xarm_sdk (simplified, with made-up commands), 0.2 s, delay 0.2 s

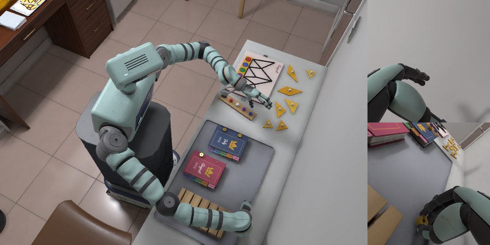R 647 -223 20, 0 0 -100, 20 98 0, 10, tips 13 29 104, 20 53 105, 6 50 105. L 593 199 227, 63 -20 -75, -72 22 -66, 81, tips 13 10 103, 20 -89 104, 6 -90 105. Base. Camera 547 -639 1438, -18 46 -87, 94 33 -2
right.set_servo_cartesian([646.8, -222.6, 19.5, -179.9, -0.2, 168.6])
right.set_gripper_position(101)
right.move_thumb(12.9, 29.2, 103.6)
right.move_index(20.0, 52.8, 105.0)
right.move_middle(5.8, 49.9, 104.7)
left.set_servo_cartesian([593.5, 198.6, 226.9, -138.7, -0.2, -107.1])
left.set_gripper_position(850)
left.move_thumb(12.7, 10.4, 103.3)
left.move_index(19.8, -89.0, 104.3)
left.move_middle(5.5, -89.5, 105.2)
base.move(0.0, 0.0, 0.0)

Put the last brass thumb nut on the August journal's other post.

right.set_servo_cartesian([606.0, -179.0, 57.7, -179.7, 0.4, 175.1])
right.set_gripper_position(0)
right.move_thumb(13.9, 42.1, 99.6)
right.move_index(18.8, 45.6, 102.9)
right.move_middle(5.3, 43.7, 102.1)
left.set_servo_cartesian([593.1, 198.6, 227.1, -138.7, -0.1, -107.1])
left.move_thumb(12.7, 10.3, 103.3)
left.move_middle(5.6, -89.5, 105.3)
base.move(0.1, 0.0, 0.0)
